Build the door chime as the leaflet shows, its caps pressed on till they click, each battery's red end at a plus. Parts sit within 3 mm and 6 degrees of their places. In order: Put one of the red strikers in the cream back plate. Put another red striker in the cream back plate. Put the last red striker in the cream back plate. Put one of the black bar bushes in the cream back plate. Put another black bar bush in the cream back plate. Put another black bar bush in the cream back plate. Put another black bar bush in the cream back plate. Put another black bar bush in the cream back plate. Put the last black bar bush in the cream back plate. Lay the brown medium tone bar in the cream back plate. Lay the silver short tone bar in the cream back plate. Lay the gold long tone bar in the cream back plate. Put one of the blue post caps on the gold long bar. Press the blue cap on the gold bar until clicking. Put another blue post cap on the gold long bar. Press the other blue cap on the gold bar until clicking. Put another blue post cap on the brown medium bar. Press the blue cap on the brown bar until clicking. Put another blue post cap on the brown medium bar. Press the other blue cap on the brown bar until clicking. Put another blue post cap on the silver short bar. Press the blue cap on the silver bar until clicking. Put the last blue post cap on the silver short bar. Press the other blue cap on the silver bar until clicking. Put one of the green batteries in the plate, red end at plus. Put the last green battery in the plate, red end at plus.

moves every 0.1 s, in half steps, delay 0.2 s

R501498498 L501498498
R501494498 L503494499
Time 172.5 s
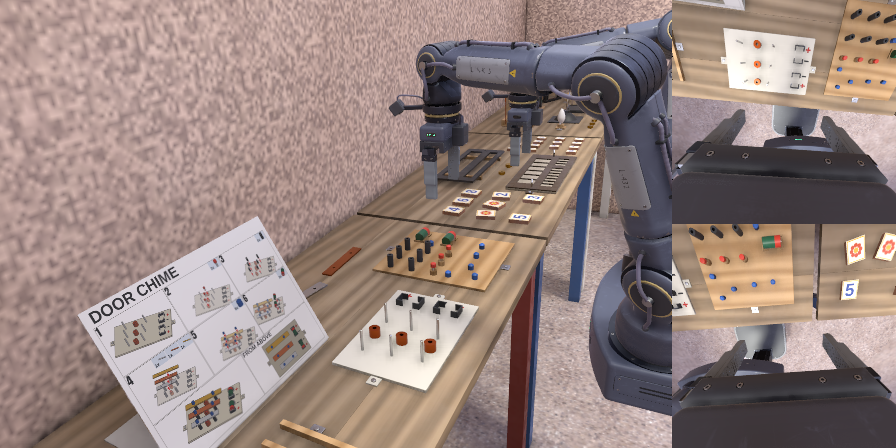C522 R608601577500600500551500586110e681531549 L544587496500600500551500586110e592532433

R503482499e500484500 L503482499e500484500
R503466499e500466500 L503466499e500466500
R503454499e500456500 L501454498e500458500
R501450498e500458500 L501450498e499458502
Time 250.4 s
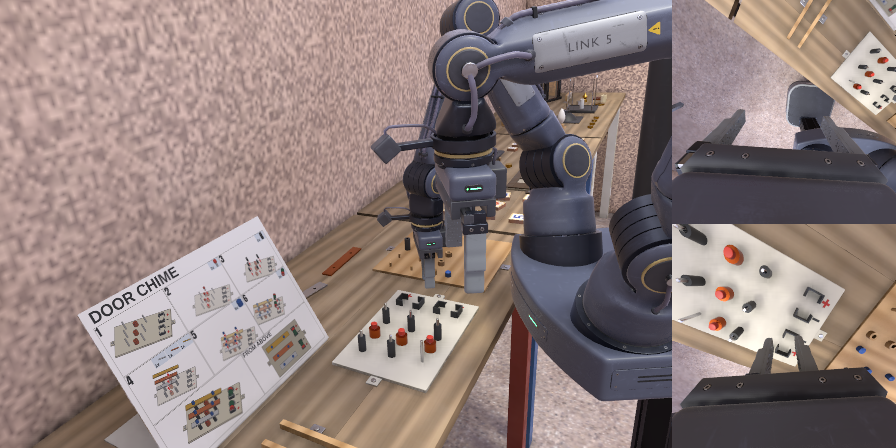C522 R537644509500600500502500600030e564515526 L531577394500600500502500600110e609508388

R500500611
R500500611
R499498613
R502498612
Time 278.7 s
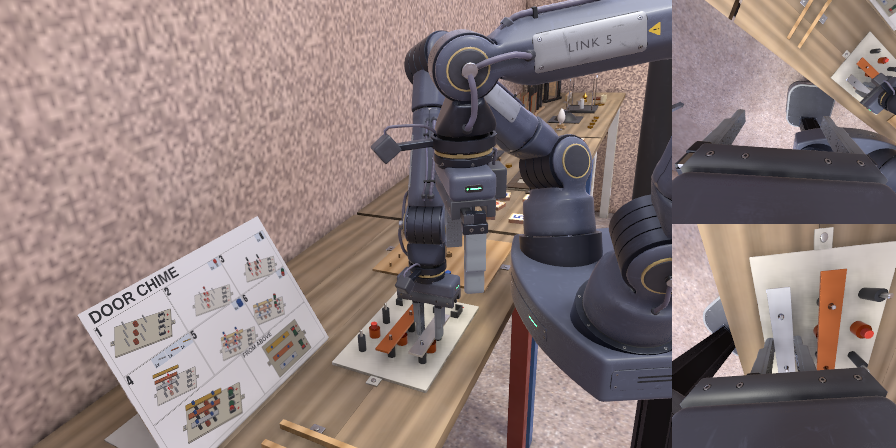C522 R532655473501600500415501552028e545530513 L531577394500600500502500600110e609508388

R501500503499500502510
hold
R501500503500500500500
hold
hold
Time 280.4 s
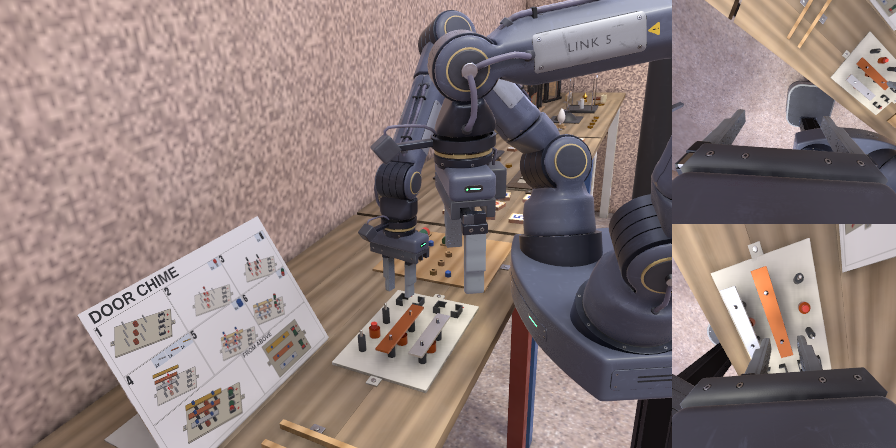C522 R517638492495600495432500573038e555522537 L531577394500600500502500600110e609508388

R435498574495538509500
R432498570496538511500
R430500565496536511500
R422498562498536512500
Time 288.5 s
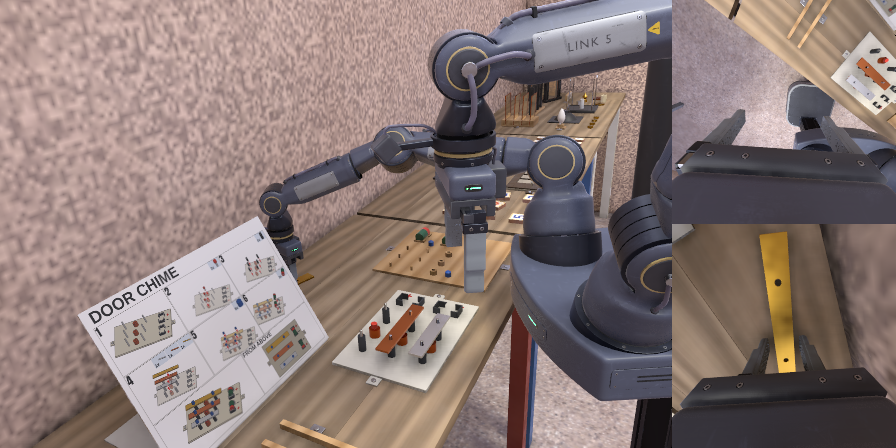C522 R454666554501600500436501577043e528580548 L531577394500600500502500600110e609508388

R502498501500500500460
R502498501500500500460
R503498499500500500460
hold
R503498499500500500471
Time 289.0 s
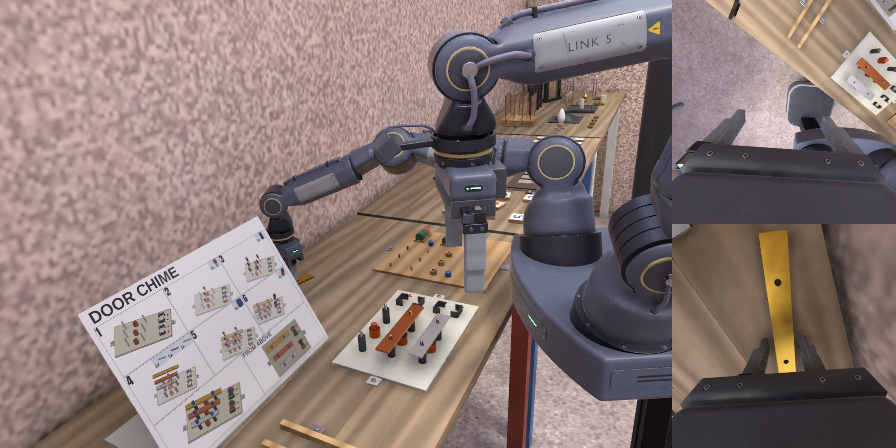C522 R454666554500600500436500577043e528581548 L531577394500600500502500600110e609508388

hold
R502494501
R502478501
R500454500
R501426498
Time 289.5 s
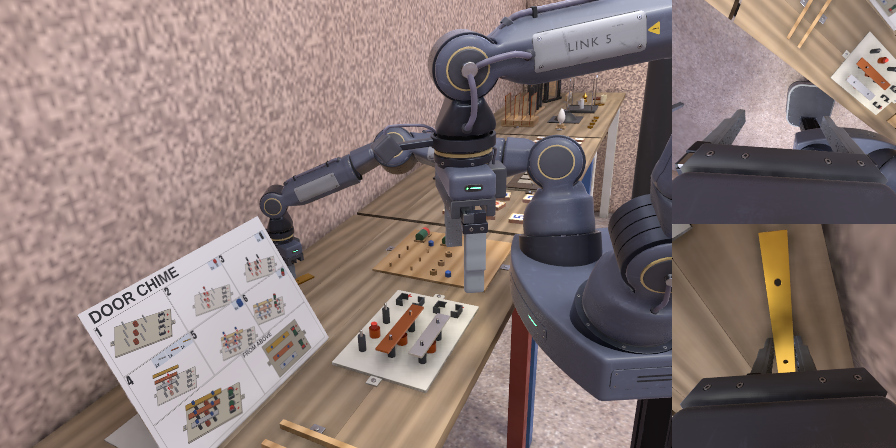C522 R454666554501600500436501577028e528580548 L531577394500600500502500600110e609508388

R505410498
R516416493499498502500
R532438484e524434522
R556460472500494500500
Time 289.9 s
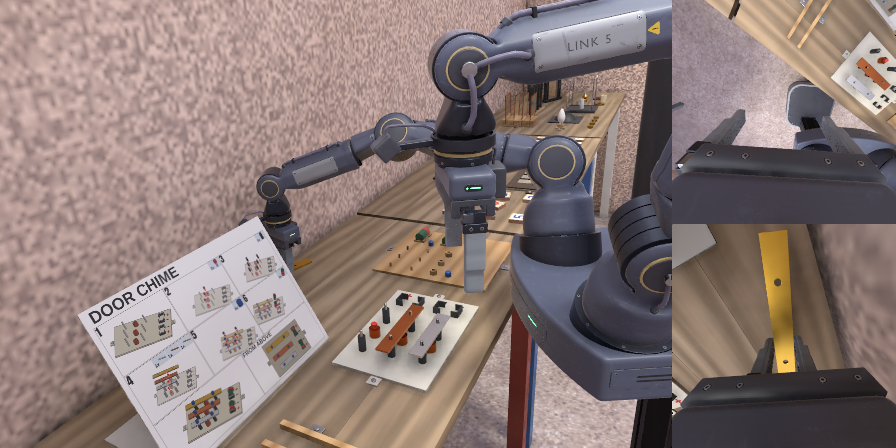C522 R454652554500600500436500577028e529571549 L531577394500600500502500600110e609508388

R579476462500490500500
R589488457500490500500
R595492455498488499500
R593496448498488499500
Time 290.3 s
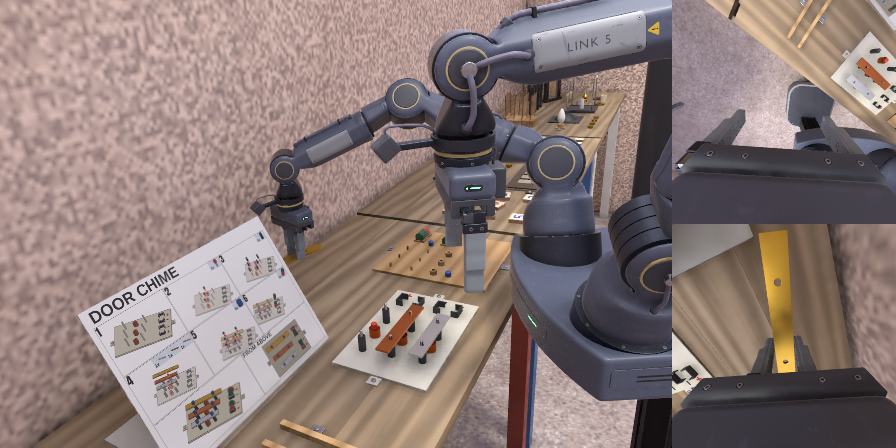C522 R468642547500600500432499573028e540549555 L531577394500600500502500600110e609508388

R589498442499488497500
R582498433501488498500
R574498426500488500500
R564498418500486500500
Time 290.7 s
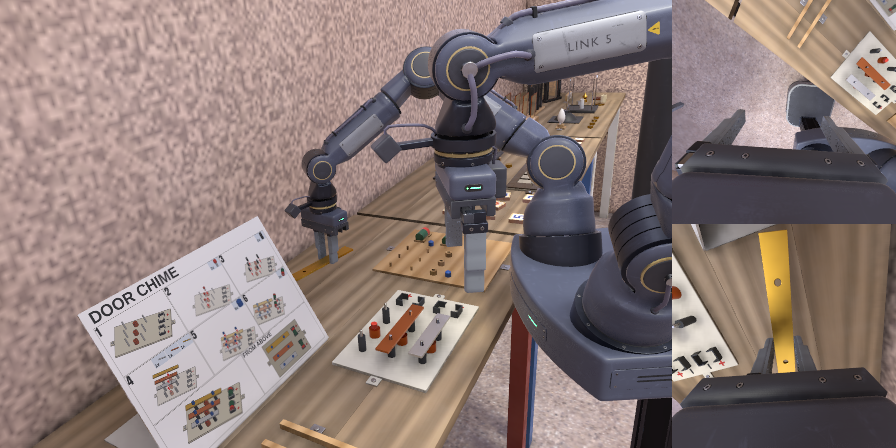C522 R487642536500600500426500567028e549536554 L531577394500600500502500600110e609508388

R555498412498486499500
R546498408498488499500
R541500404500488500500e488494463
R538506407500488500500
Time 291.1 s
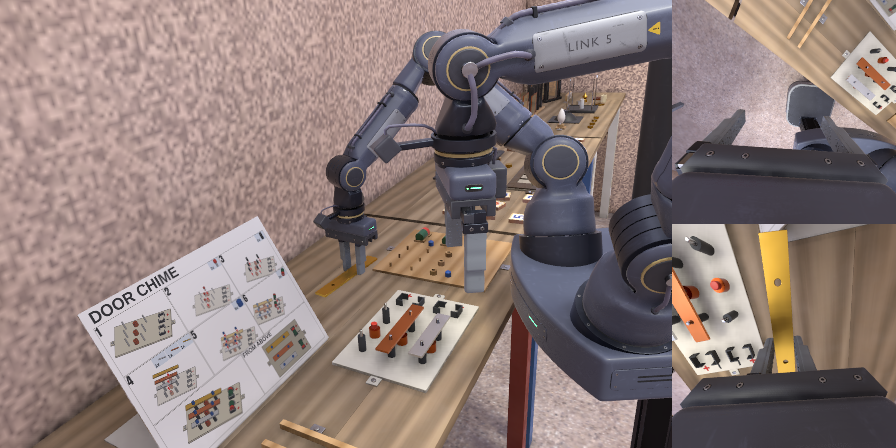C522 R499642520500600500420500560028e550532549 L531577394500600500502500600110e609508388

R536512413498490499500
R526520437
R515526467500498500500
R507518488
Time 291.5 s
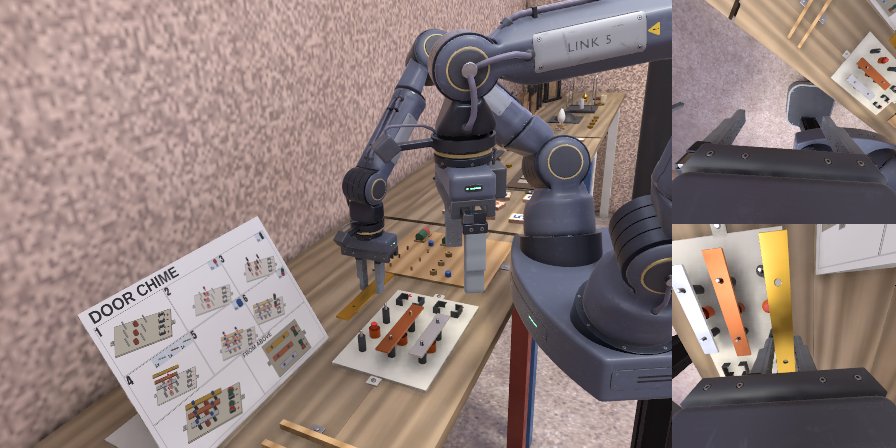C522 R507644499500600500415500553028e547531539 L531577394500600500502500600110e609508388

hold
R502498501
hold
R502500501
R500506500
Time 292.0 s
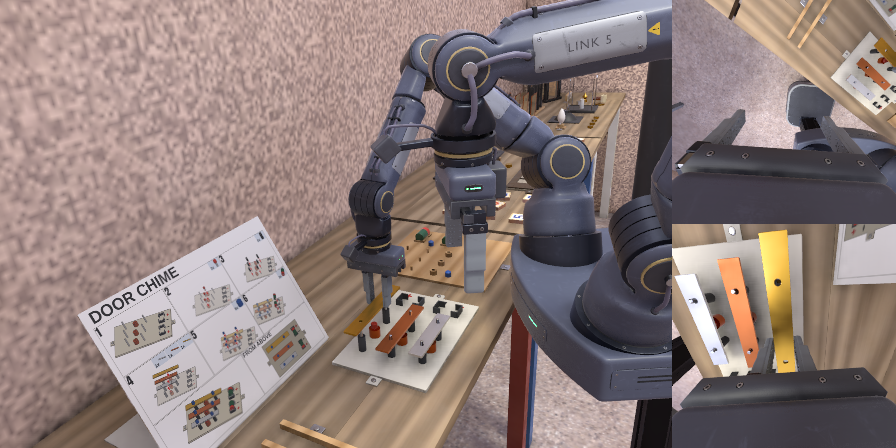C522 R509648495501600500415500552028e544533536 L531577394500600500502500600110e609508388

R500514500
R500516500
R502514501
R502514501
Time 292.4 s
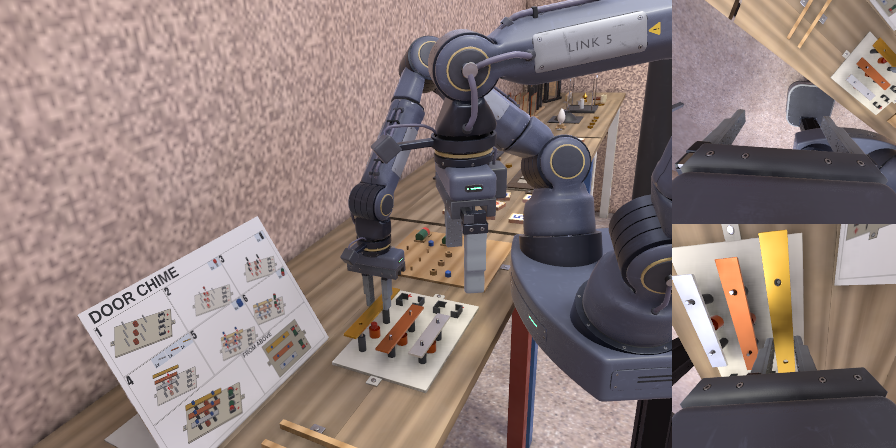C522 R509650495501600500415500552028e543534535 L531577394500600500502500600110e609508388

R502512501
R502512501
R502510501
R502506501
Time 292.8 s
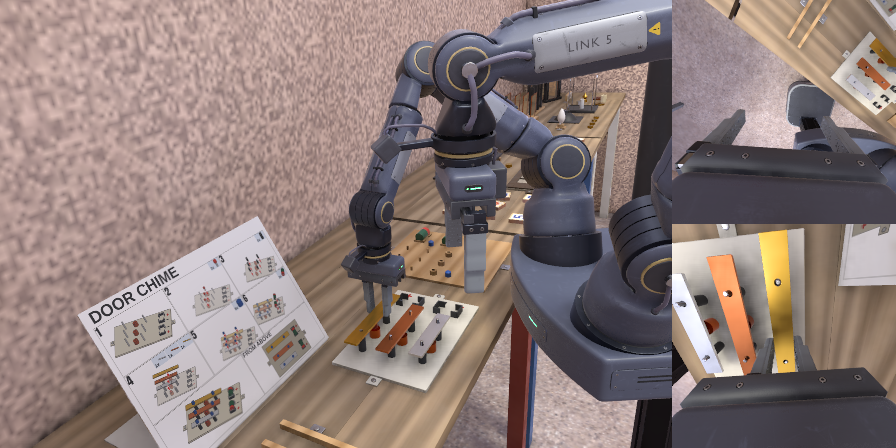C522 R509654495501600500415500552028e542536534 L531577394500600500502500600110e609508388

hold
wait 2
R501500503500500500510
hold
hold
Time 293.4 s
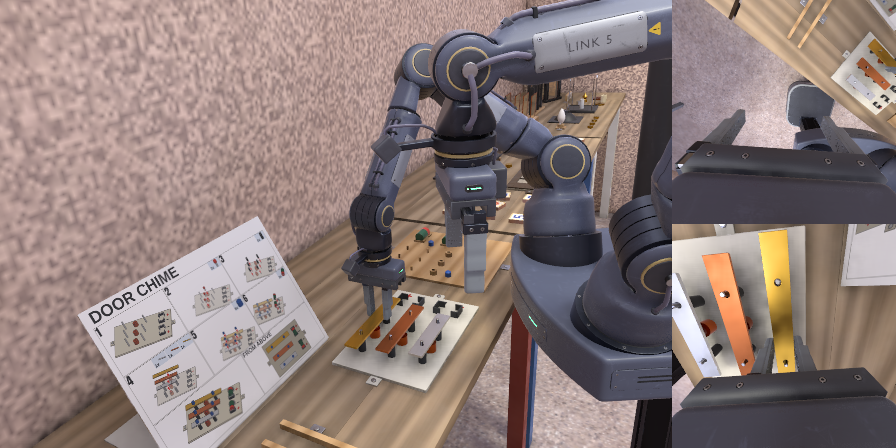C522 R509655494500600500415500552028e541537534 L531577394500600500502500600110e609508388

R502500501
R503488499
R502466501
R508448514499504502491
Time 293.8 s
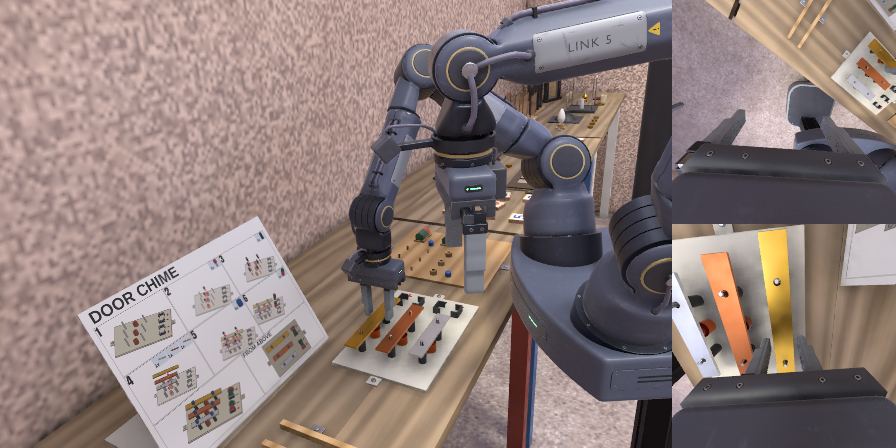C522 R509655495501600500415500552038e541537534 L531577394500600500502500600110e609508388

R518442541500510500500
R529448569500518500500
R536468589500524500500
R540484601500528500500
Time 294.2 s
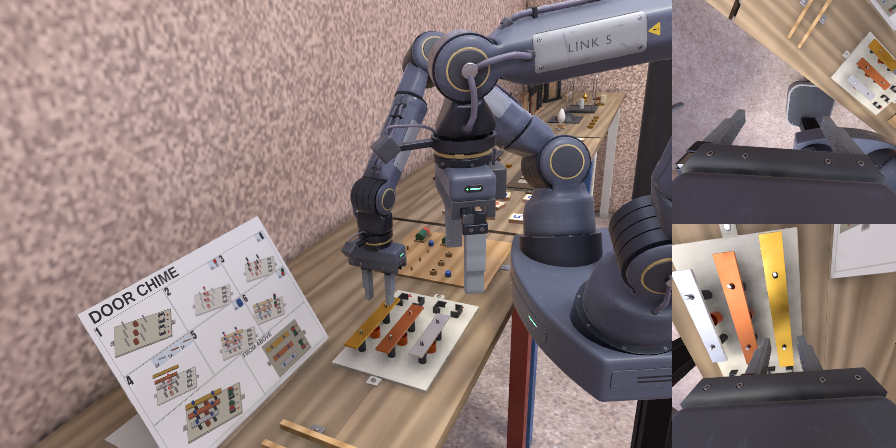C522 R511646499500600500417500555038e548530538 L531577394500600500502500600110e609508388

R539494603500528500500
R540498601500528500500
R541500604501528498500
R541500604501528498500
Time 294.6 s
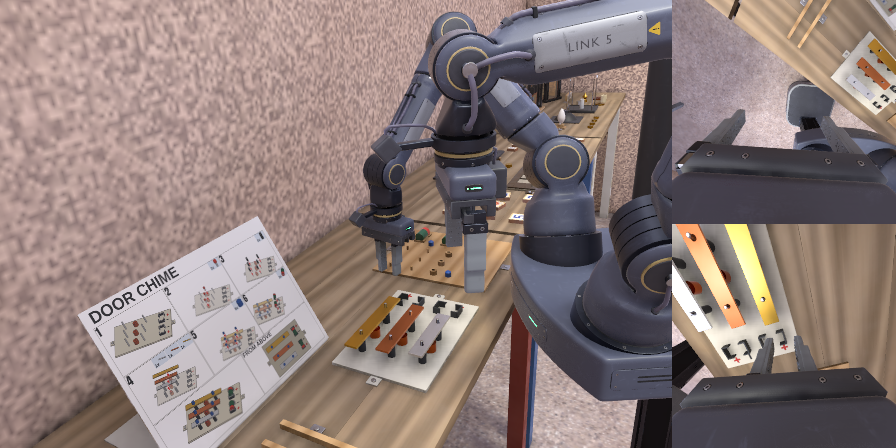C522 R519641520500600500429500571029e561523549 L531577394500600500502500600110e609508388

R543500605500528500500
R543502605500528500500
R539508599500526500500
R532518583500522500500
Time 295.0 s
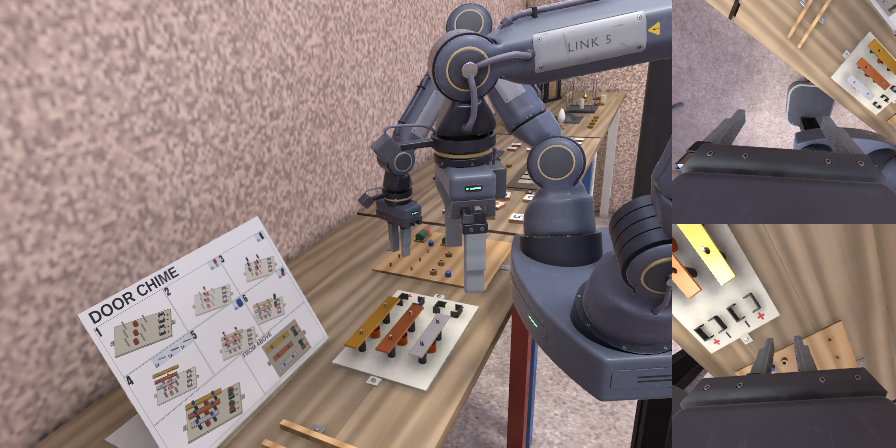C522 R529642545500600499449500586029e575520558 L531577394500600500502500600110e609508388

R523528556502512501500
R513526528
R505512508
hold
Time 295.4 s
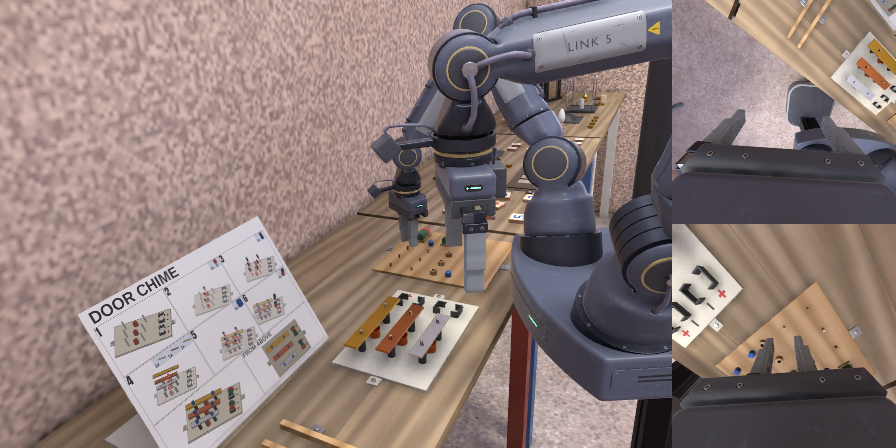C522 R534646560500600499460500592029e577521562 L531577395500600500502500600110e608508388

R501498498500500500500
hold
hold
hold
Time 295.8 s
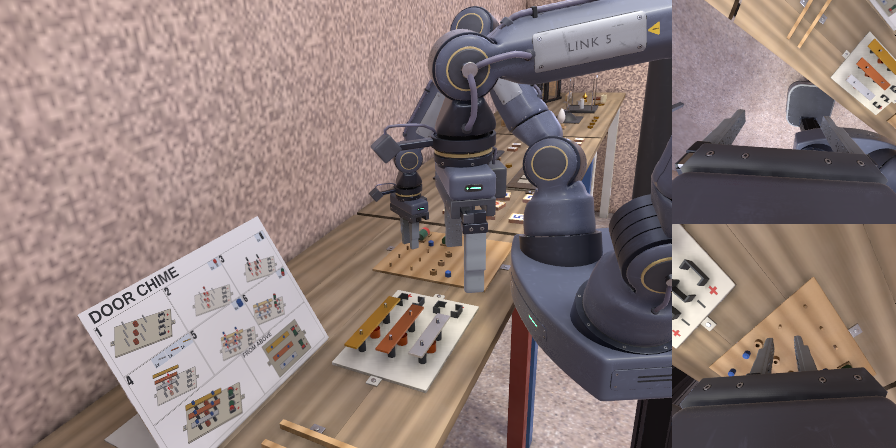C522 R535647562500600500460500592029e576522563 L531577394500600500502500600110e609508388

hold
R503500499
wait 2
R501498498
B493504500
B480511501
B467518502
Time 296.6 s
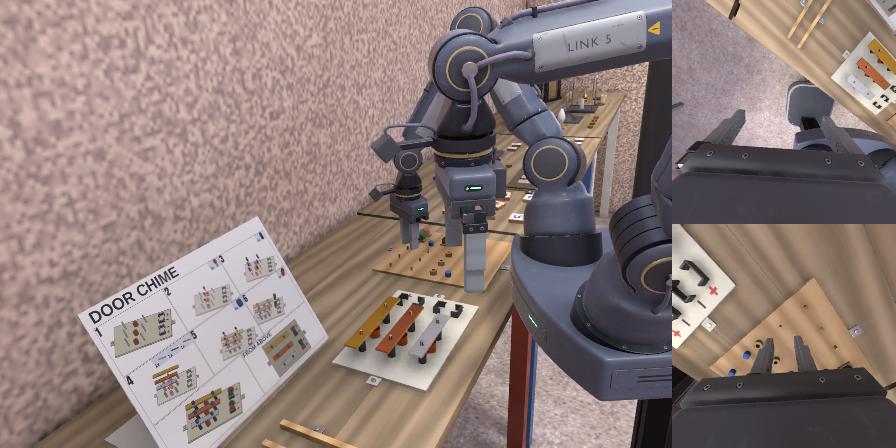C522 R535647561500600500460500592029e576522563 L531577395500600500502500600110e609508388

B460522502
B458523502
B466519502
B479512501
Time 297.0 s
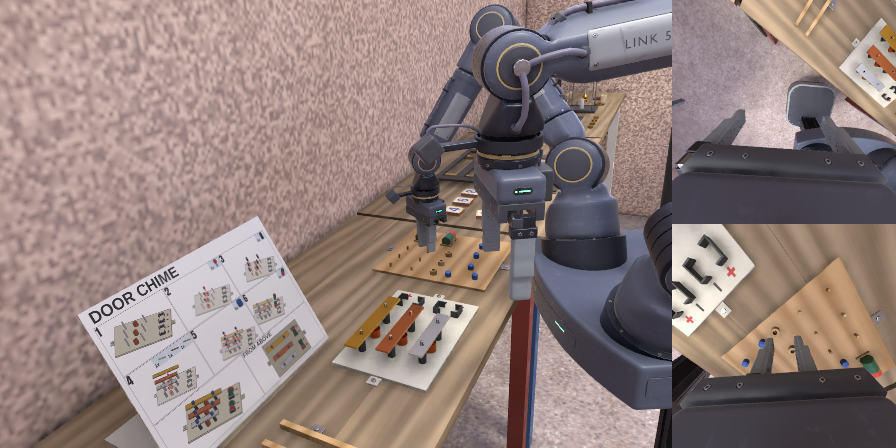C522 R547647554500600500460500591029e588522555 L544577387500600500502500600110e622508381

hold
hold
hold
hold
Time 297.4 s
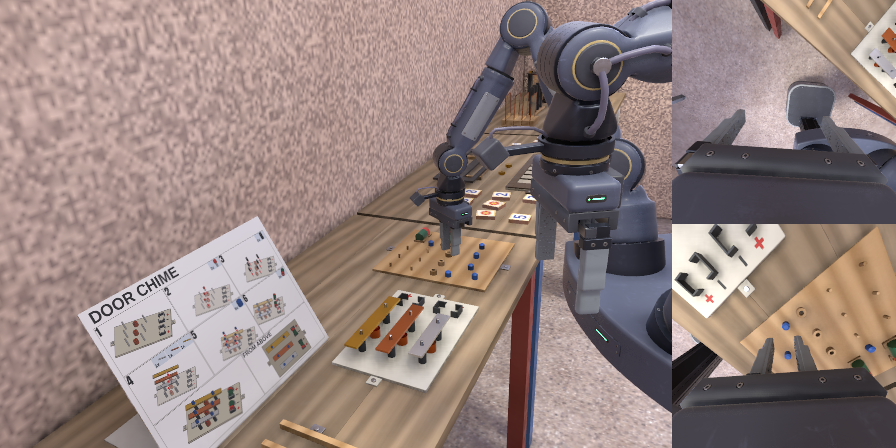C522 R557647547500600500459500591029e598522549 L555577380500600500501500600110e632508375

hold
hold
hold
hold
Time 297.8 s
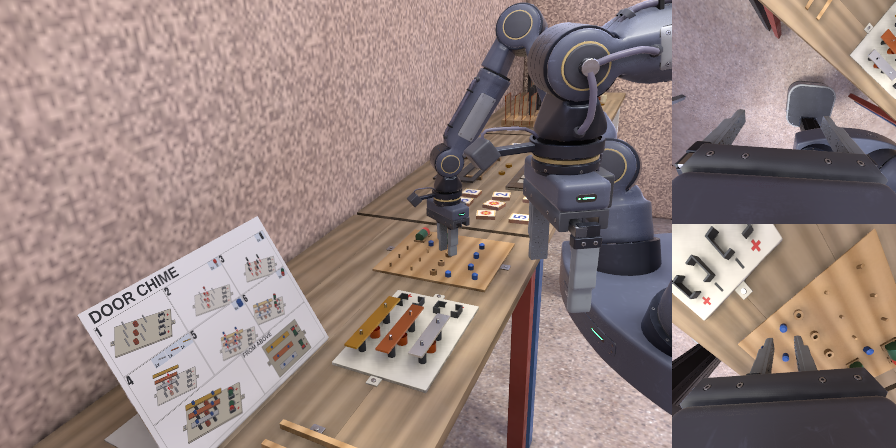C522 R556647548500600500459500591029e597522549 L554577381500600500501500600110e631508375

R501514498
R501532498
R501552498
R501562498
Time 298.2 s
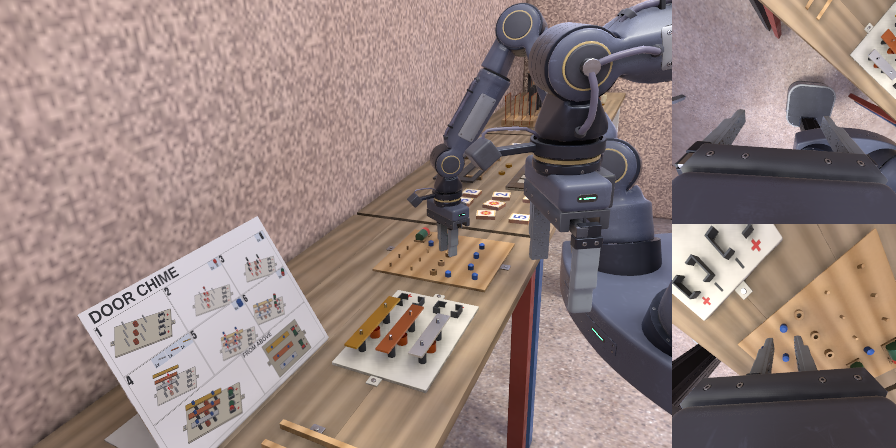C522 R556649547500600500459500591029e596523549 L554577381500600500501500600110e631508375

R502552501
R504538501
R503518499
hold
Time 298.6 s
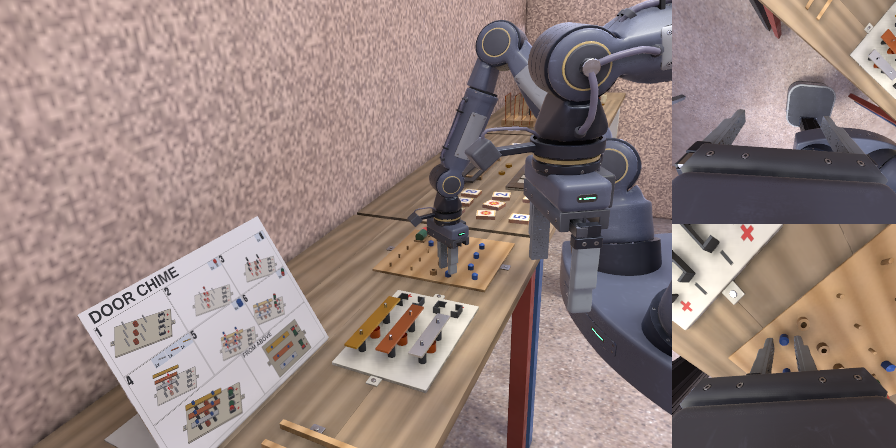C522 R556662547500600500459500591029e585531551 L554577381500600500501500600110e632508375

hold
R503498499500500500471
hold
hold
hold
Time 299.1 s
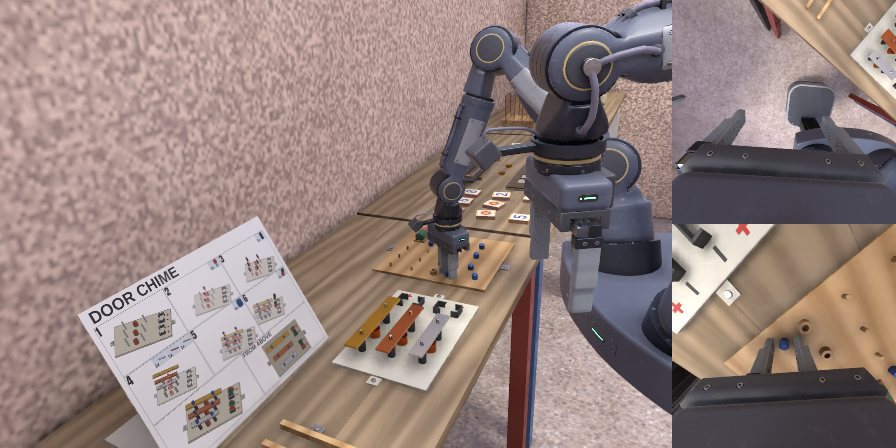C522 R556663547500600500459500591029e584532551 L554577381500600500501500600110e632508375

hold
hold
R500494500
R500476500
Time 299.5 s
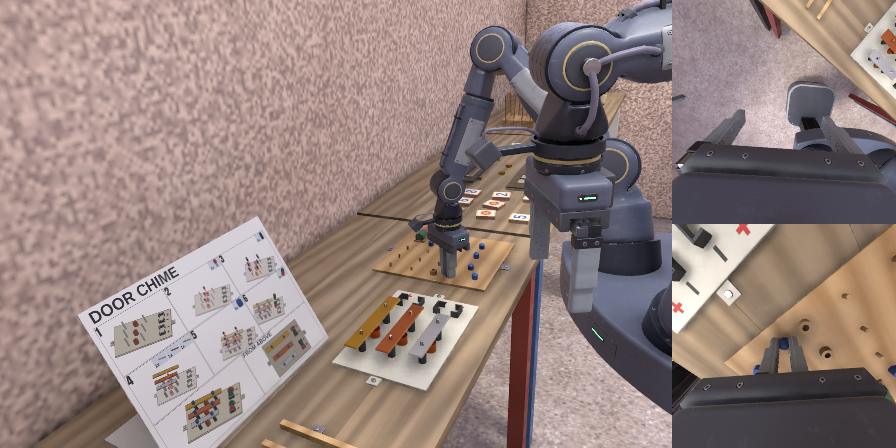C522 R556663547500600500459500591014e584532551 L554577381500600500501500600110e632508375

R502452501
R501428498
R494416489
R471428465
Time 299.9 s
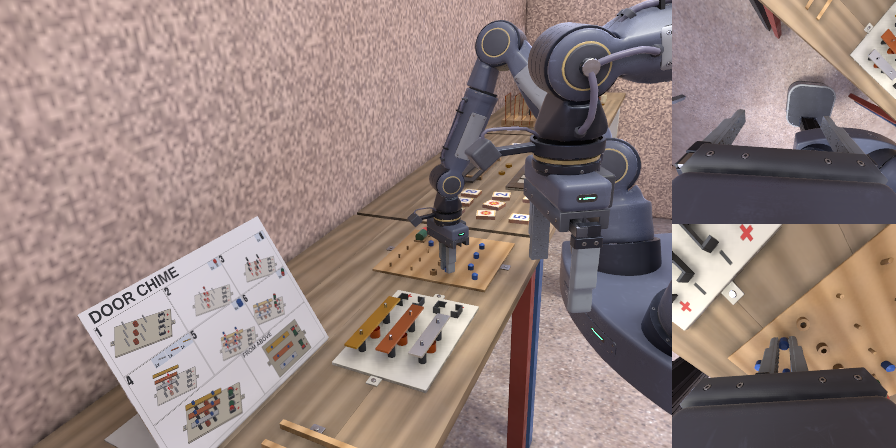C522 R556658547500600500459500591014e589528551 L554577381500600500501500600110e632508375

R446452440
R432474426
R428488421
R428494421
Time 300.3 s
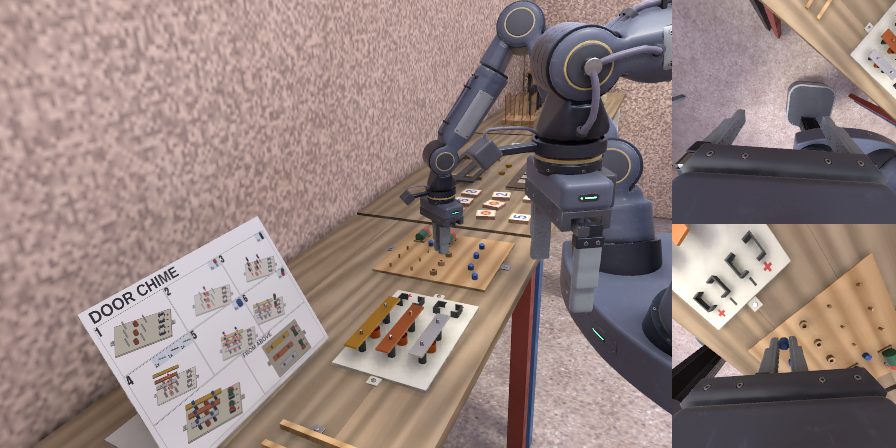C522 R547642538500600500459500591014e592521544 L554577381500600500501500600110e631508375

R429498419
R425500417
R425502417
R427508418
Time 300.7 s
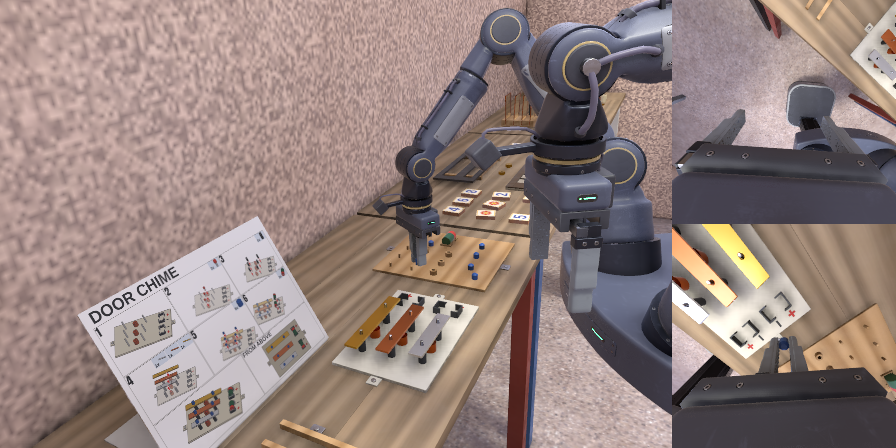C522 R533641523500600500459500591014e583525539 L554577381500600500501500600110e632508375

R434514427
R453522450
R475528471
R492520488
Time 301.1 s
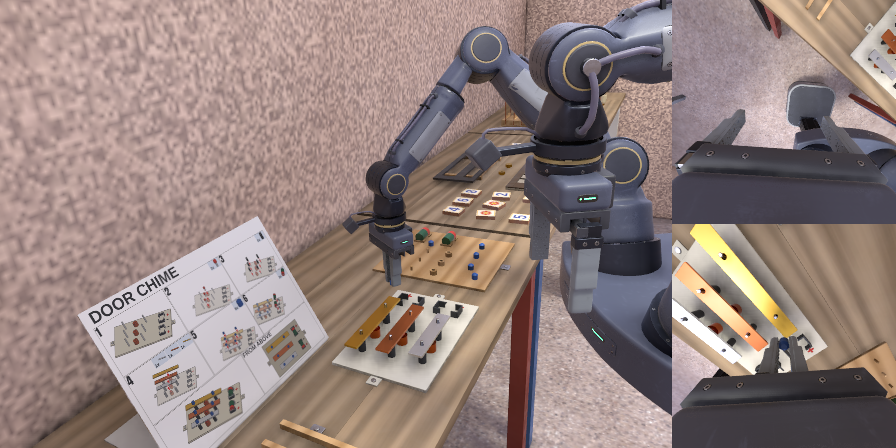C522 R517643505501600500459500591014e569532529 L554577381500600500501500600110e632508375

hold
hold
hold
hold
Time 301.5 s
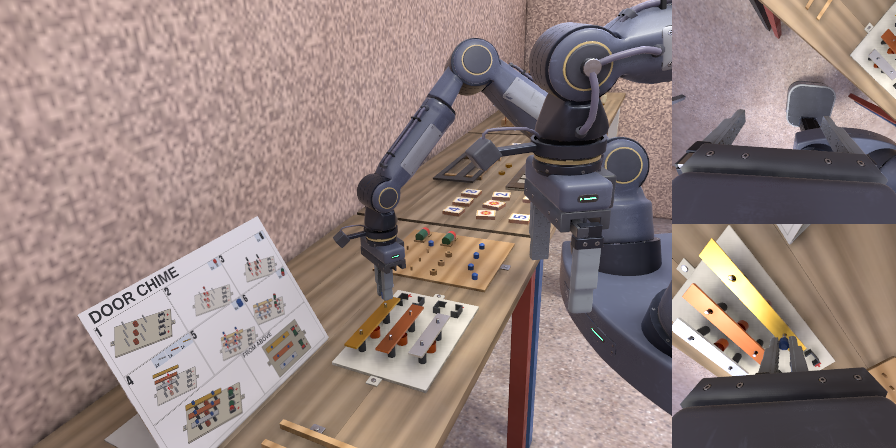C522 R513647501500600500459500591014e565536526 L554577381500600500501500600110e632508375

R501500503
hold
hold
R502498501
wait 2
R504506501
R504516501
R502518501
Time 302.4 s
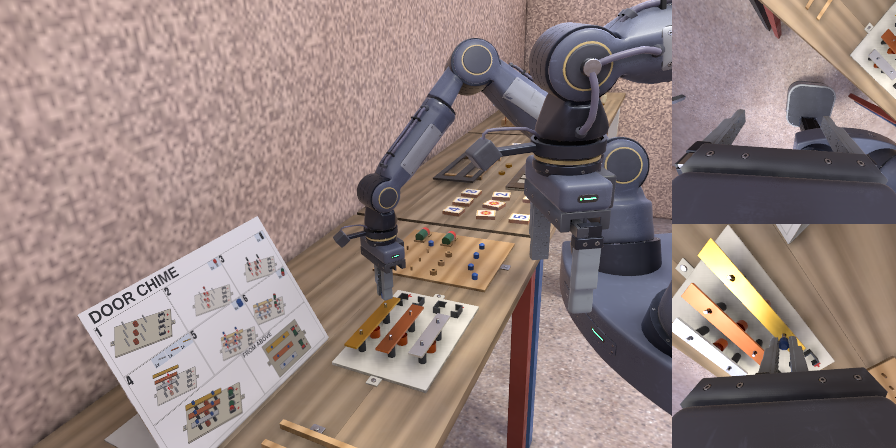C522 R513648501500600500459500591014e565536526 L554577381500600500501500600110e632508375

R502514501
R502512501
R502512501
R502508501e495510507
